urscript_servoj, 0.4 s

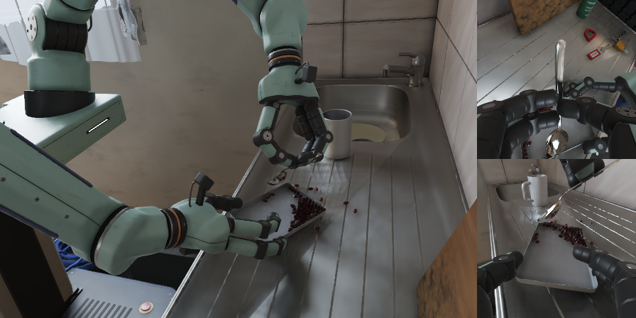R joints 25 58 14 110 87 39 -95, 668 -60 38, 44 79 -43, 85 -51 -7, 86, tips 0 -60 176, 15 32 177, -15 65 178. L joints -24 54 -25 86 43 47 2, 740 -20 130, 19 -57 -80, -70 -65 29, 0, tips 0 12 159, 15 -6 160, -15 -7 160. Torso joints 542. Camera 865 -605 469, -32 82 -47, 94 31 -11
servoj([0.4387, 1.0068, 0.2515, 1.9230, 1.5152, 0.6851, -1.6613]) # right
rq_move(111) # right
set_thumb([0.000, -0.060, 0.176]) # right
set_index([0.015, 0.032, 0.177]) # right
set_middle([-0.015, 0.065, 0.178]) # right
servoj([-0.4201, 0.9338, -0.4341, 1.5001, 0.7427, 0.8274, 0.0292]) # left
rq_move(255) # left
set_thumb([0.000, 0.012, 0.159]) # left
set_index([0.015, -0.006, 0.160]) # left
set_middle([-0.015, -0.007, 0.160]) # left
set_torso([0.542])

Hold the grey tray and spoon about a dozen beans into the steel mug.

servoj([0.4561, 1.0111, 0.2551, 1.9429, 1.5911, 0.6888, -1.8298]) # right
rq_move(136) # right
set_thumb([0.000, -0.037, 0.175]) # right
set_middle([-0.015, 0.031, 0.176]) # right
servoj([-0.4402, 0.9490, -0.5101, 1.4320, 0.4666, 1.0144, -0.0048]) # left
rq_move(254) # left
set_thumb([0.000, 0.009, 0.157]) # left
set_index([0.015, -0.004, 0.159]) # left
set_middle([-0.015, -0.004, 0.158]) # left
